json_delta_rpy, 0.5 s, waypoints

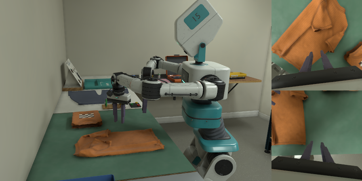R 371 -149 912, 6 -1 -100, 7 -100 1, 34. L 519 47 915, 0 -10 -100, 94 -35 3, 34. Base. Camera 399 1291 1416, 2 -97 -25, -100 -2 1

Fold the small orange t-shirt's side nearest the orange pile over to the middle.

{"right": {"position": {"x": -31.8, "y": 52.9, "z": -15.9}, "rotation": {"roll": 0.2, "pitch": 2.4, "yaw": 7.4}}, "left": {"position": {"x": 60.1, "y": -10.9, "z": -17.5}, "rotation": {"roll": -1.9, "pitch": 1.9, "yaw": 23.6}}}
